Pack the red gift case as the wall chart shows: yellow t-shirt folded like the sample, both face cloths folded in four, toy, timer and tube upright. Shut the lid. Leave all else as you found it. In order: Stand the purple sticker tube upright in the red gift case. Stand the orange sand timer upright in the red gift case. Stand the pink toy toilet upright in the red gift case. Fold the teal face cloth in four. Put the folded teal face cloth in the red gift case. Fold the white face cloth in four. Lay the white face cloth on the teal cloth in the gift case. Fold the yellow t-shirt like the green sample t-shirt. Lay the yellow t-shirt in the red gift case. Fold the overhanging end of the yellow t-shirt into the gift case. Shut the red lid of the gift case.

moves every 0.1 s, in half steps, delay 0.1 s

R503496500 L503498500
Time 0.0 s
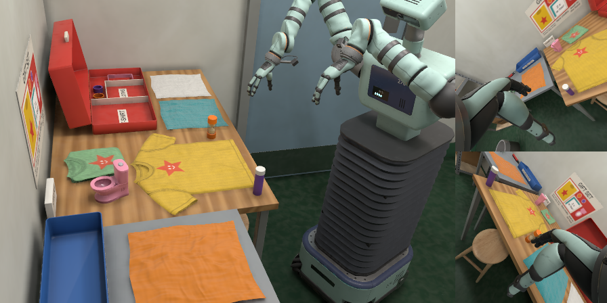C533 R546680642500600500421500438081t513490603i518589604m503590605e598586699 L583633540500600500579500562081t513510603i518411604m503410605e652614505

L508498491
L517500477500498500500
L529504456500494500500
L545506432500492500500
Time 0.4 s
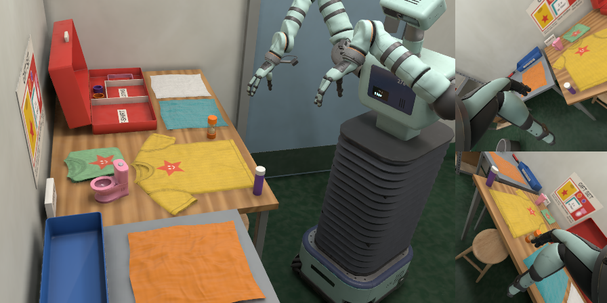C533 R546680643500600500421500438081t513490603i518589604m503590605e598586699 L586634535500600500577500563081t513510603i518411604m503410605e656615502

L553508415500490500500e563524456
L556510409500488500500e568530457
L557510408500488500500e568532463
L557510408500490500500
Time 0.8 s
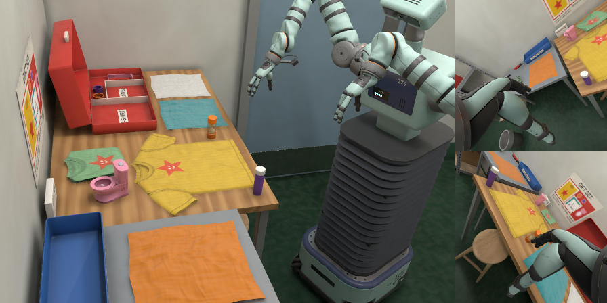C533 R546680642500600500421500438081t513490603i518589604m503590605e598586699 L597637515500600500572500569081t513510603i518411604m503410605e672621492

L556510409499490499500
L556510409499488499500
L556510412500488500500
L553510415500490500500e565528488
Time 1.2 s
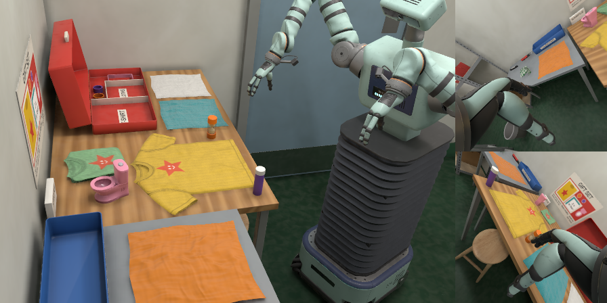C533 R546680642500600500421500438081t513490603i518589604m503590605e598586699 L609639495500600501566500575081t513510603i518411604m503410605e689626487

L543508430499492499500e547528493
L529506453499494499500
L515502476
hold
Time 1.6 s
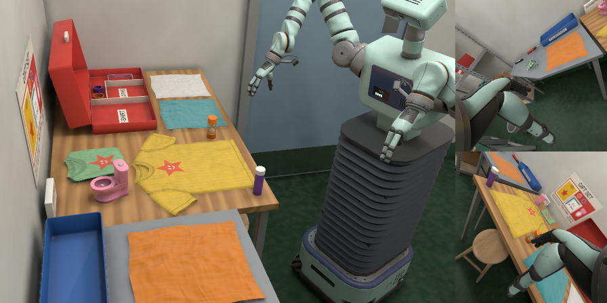C533 R546680642500600500421500438081t513490603i518589604m503590605e598586699 L616641483500600501563500578081t513510603i518411604m503410605e696629486

L501496501
hold
hold
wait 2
L503494503
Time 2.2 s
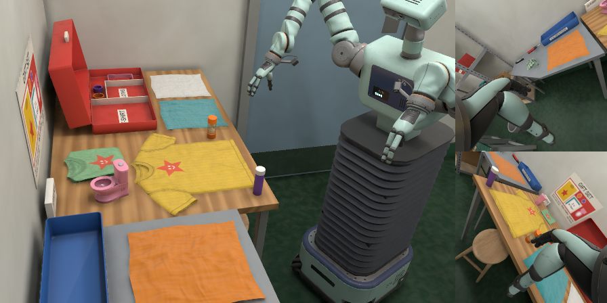C533 R546680642500600500421500438081t513490603i518589604m503590605e598586699 L616641483500600500563500578081t513510603i518411604m503410605e697629486

hold
L504496501
hold
hold
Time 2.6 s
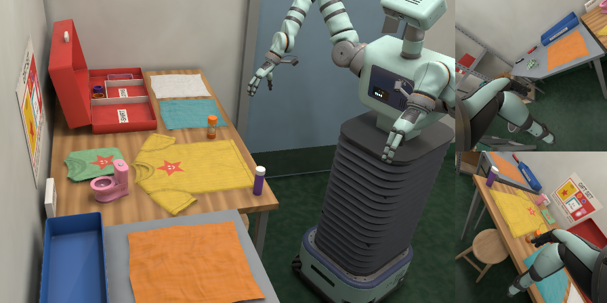C533 R546680642500600500421500438081t513490603i518589604m503590605e598586699 L616641483500600500563500578081t513510603i518411604m503410605e697629486

hold
R497498500499500501500
R487498496497500503500
R474496489494500506500e477530520
R460496480493500507500e466548528
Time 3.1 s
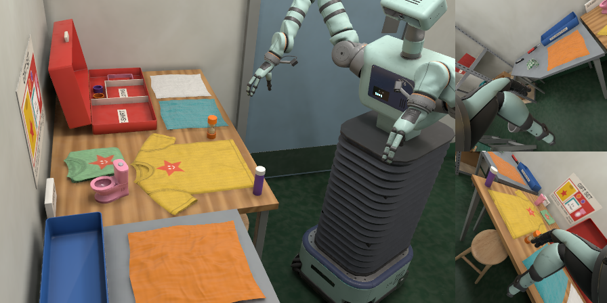C533 R544680641499600499421498438081t513490603i518589604m503590605e595589702 L616641483500600500563500578081t513510603i518411604m503410605e697629486

R448496473492502509500e455562531
R442496465489502509500e446576529
R436498454487502510500e438590523
R432502441489500509500e427602509
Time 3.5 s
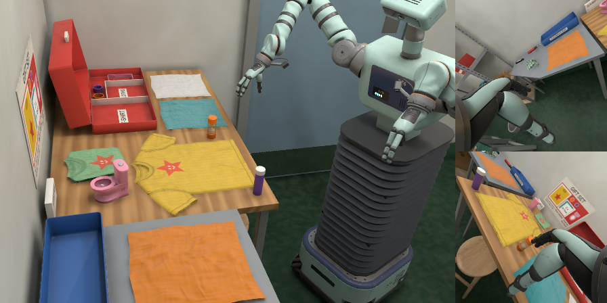C533 R531680634493599491421489440081t513490603i518589604m503590605e584605708 L616641483500600500563500578081t513510603i518411604m503410605e697629486

R433504425489500506500e421614492
R442506408490498504500e418616469
R451510393493496501500e416616442
R465508373496494499500e419608417
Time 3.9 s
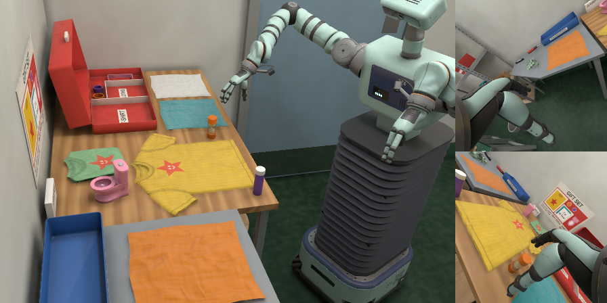C533 R517682616491598484422483440081t513490603i518589604m503590605e567629701 L616641483500600500563500578081t513510603i518411604m503410605e697629487

R484506360497490497500e427598394
R503502351501486496500e440582379
R525496347504482496500e453568363
R544492347507478496500e468554356
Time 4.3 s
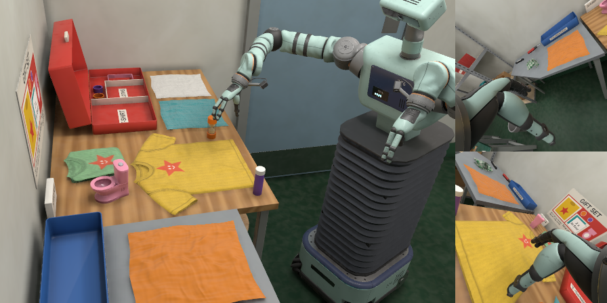C533 R514684585497599484427487433081t513490603i518589604m503590605e553647676 L616641483500600500563500578081t513510603i518411604m503410605e697629487

R559488353510476499500e482536356
R569484365511476500500e496522361
R574482382511476500500e506514374
R574480402510478501500e515506391
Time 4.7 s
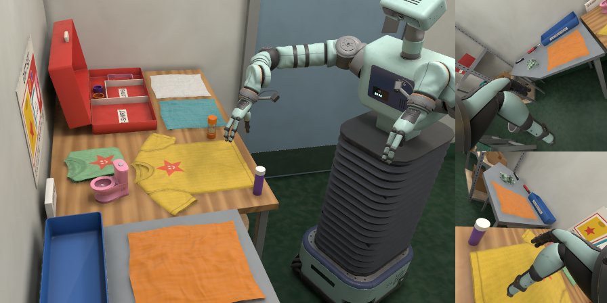C533 R527682554501600492440495420081t513490603i518589604m503590605e551652646 L616641483500600500563500578081t513510603i518411604m503410605e697629487

R566484425510482504500e518502411
R552486445507486504500e518498431
R538490464504490501500e512500453
R521492484503494500500e508500474
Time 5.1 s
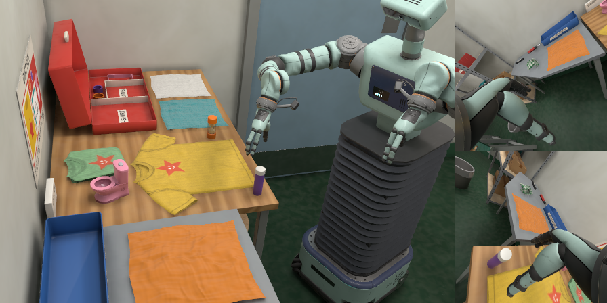C533 R539680539500600499450499413081t513490603i518589604m503590605e554652633 L616641483500600500563500578081t513510603i518411604m503410605e697629487

hold
hold
hold
hold
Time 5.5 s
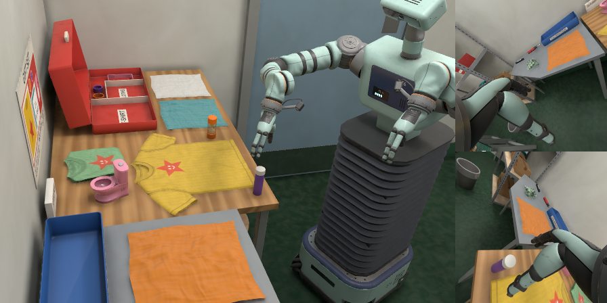C533 R541679537500600500452501412081t513490603i518589604m503590605e555652630 L616641483500600500563500578081t513510603i518411604m503410605e697629487

R501496501
hold
R503494503
hold
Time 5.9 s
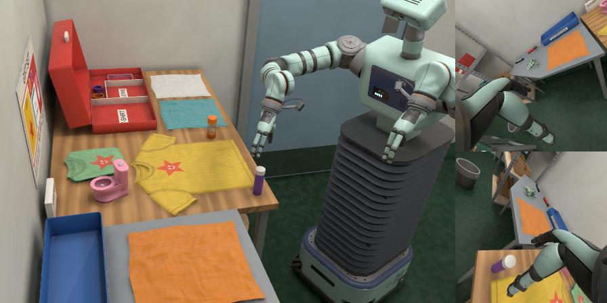C533 R542679537500600500452501412081t513490603i518589604m503590605e555652630 L616641483500600500563500578081t513510603i518411604m503410605e697629487

R501494504
hold
hold
R501498501
R501506499t500503501i500498501m500499500
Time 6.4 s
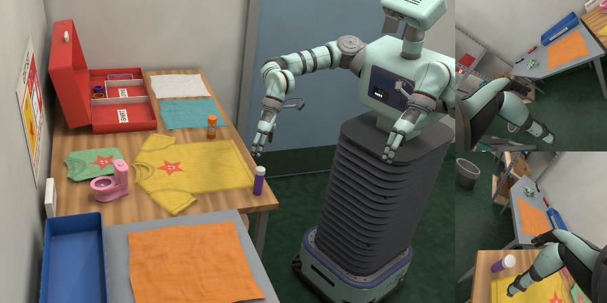C533 R542679537500600500452500412081t513490603i518589604m503590605e555652630 L616641483500600500563500578081t513510603i518411604m503410605e697629487

R501516496t500511503i500493502m500496501
R500530492499500501500t500504501i500496501m500495500
R500540489t500506500i500494500m500493500
R501546490t500507499i500492499m500489499
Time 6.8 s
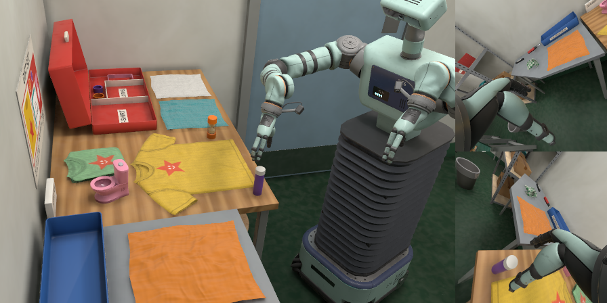C533 R541684535500600500452500412076t513496605i518584606m503586606e556655628 L616641483500600500563500578081t513510603i518411604m503410605e697629487

R500548494t500505500i500494500m500489500
R501546499t500503500i500496500m500495500
R501544501t500504500i500495500m500495500
R501540504m500496500
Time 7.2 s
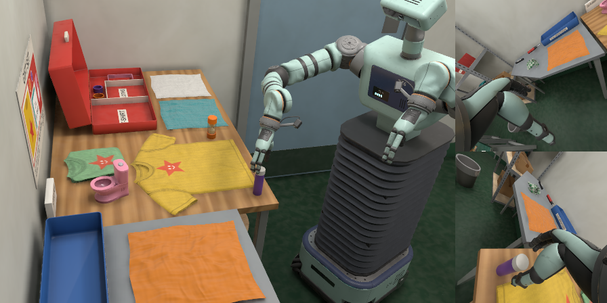C533 R541695533500600500452500412062t513502605i518576605m503575605e558661628 L616641483500600500563500578081t513510603i518411604m503410605e697629487

R501534504i500496500m500496500
R501524501t500504500i500497500
R501514501t500506500i500495500m500498500
R501504504t501518498i500488499m500494499
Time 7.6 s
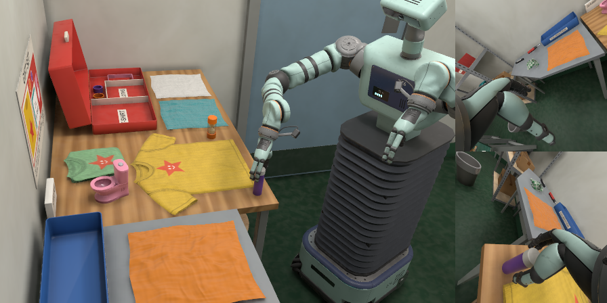C533 R541703533500600500452500412053t513506605i518571605m504571605e559664628 L616641483500600500563500578081t513510603i518411604m503410605e697629487

R501498504t500501500i500499500m500499500
Ri500504500m500501500
hold
Ri500503500
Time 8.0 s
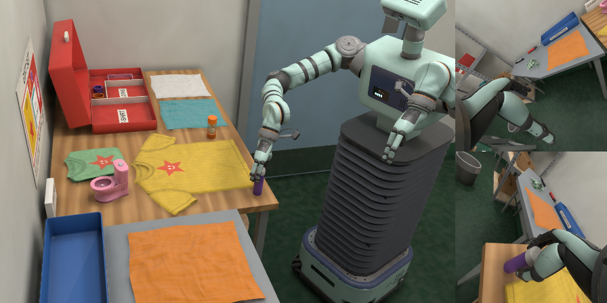C533 R541703534500600500452500412046t513511605i518569605m504570605e559664628 L616641483500600500563500578081t513510603i518411604m503410605e697629487

Rt500503500i500497500m500497500
Rt500505500i500495500m500495500
Ri500495500
Rt500504500i500495500m500495500
Rt500504500i500495500m500495500
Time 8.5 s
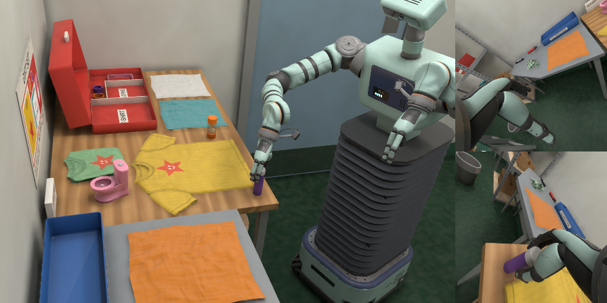C533 R541703534500600500452500412040t513513605i518566605m504566605e559664628 L616641483500600500563500578081t513510603i518411604m503410605e697629487

Rt500504500i500495500m500495500
Rt500504500i500495500m500495500
Rt500505500i500495500m500495500
Rt500505500i500495500m500495500
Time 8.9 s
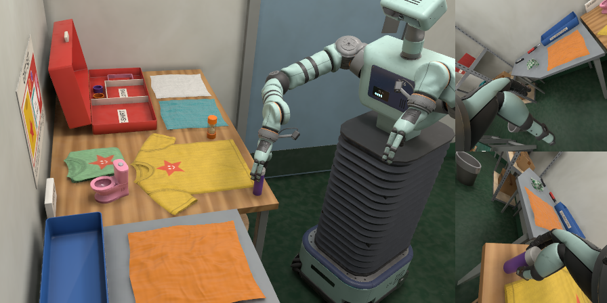C533 R541703534500600500452500412030t513517605i518560605m504560605e559664628 L616641483500600500563500578081t513510603i518411604m503410605e697629487

Rt500505500i500495500m500495500
Rt500502500i500499500m500499500
Rt500507498i500497499m500499499
Rt501513497i500494498m500498499
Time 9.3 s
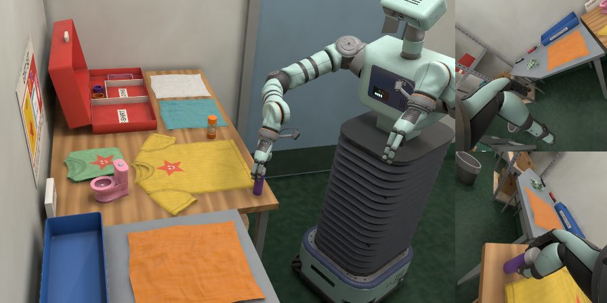C533 R541703534500600500452500412026t513519605i518557606m504557606e559664628 L616641483500600500563500578081t513510603i518411604m503410605e697629487

Rt501515496i500491497m500496498
Rm500495498
Ri499490497m500494498
Ri499491498
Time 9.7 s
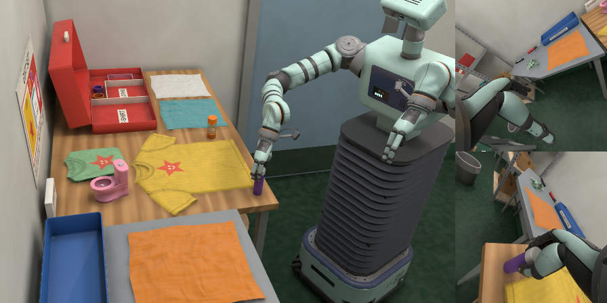C533 R541703534500600500452500412024t513521605i518557605m503557605e559664628 L616641483500600500563500578081t513510603i518411604m503410605e697629487

hold
hold
R500492503
R501484501
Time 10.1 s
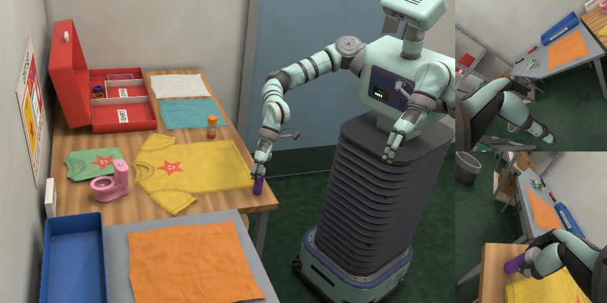C533 R541703534500600500452500412024t513521605i518557605m503557605e559664628 L616641483500600500563500578081t513510603i518411604m503410605e697629487

R501470501
R500460503
R501450504500502500500
R503440503
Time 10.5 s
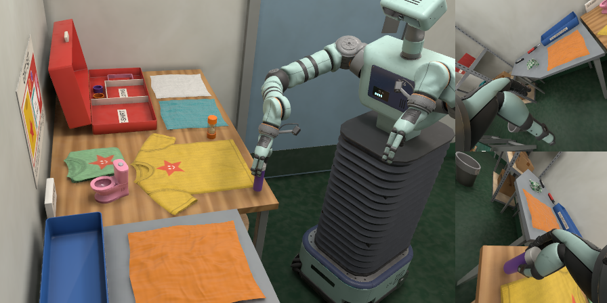C533 R541697534500600500452500412024t513521605i518557605m503557605e558660628 L616641483500600500563500578081t513510603i518411604m503410605e697629487

R499434504500504500500
R494430509500508500500
R492424511500508500500
R490418513500508500500
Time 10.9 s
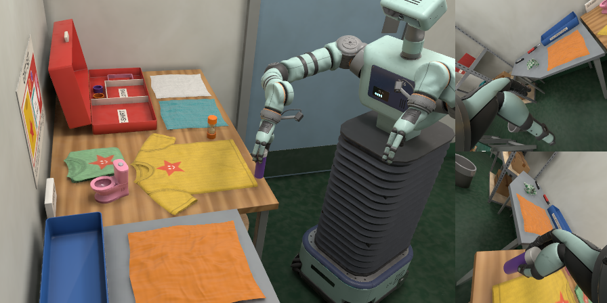C533 R540682534500600500448500414024t513521605i518557605m503557605e556652628 L616641483500600500563500578081t513510603i518411604m503410605e697629487

R486412517500508500500
R483406520500508500500
R479400521500508500500
R477396523500508500500
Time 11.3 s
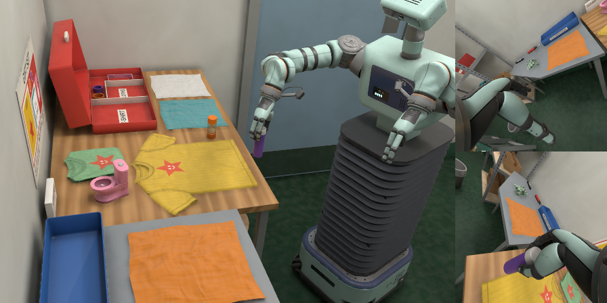C533 R537663538500600500443500418024t513521605i518557605m503557605e555641628 L616641483500600500563500578081t513510603i518411604m503410605e697629487

R478394526500508500500
R479396524500508500500
R483418520500506500500
R489448514
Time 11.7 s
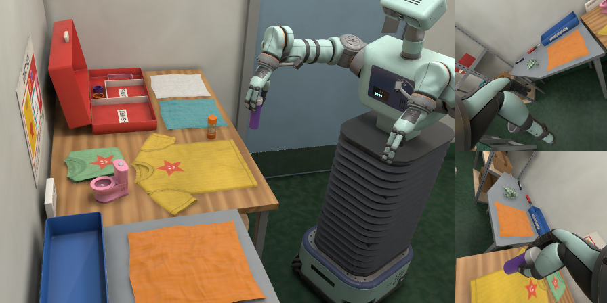C533 R532641542500600500438500421024t513521605i518557605m503557605e555628627 L616641483500600500563500578081t513510603i518411604m503410605e697629487

R494474509501502501500
hold
hold
hold
